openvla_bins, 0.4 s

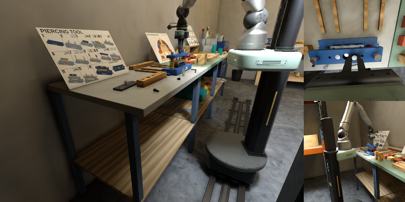R 189 -335 991, 1 92 39, 50 -35 79, 15. Base. Camera 1020, -3 -93 -38

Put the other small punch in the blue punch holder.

128 131 129 128 128 128 22 128 128 128
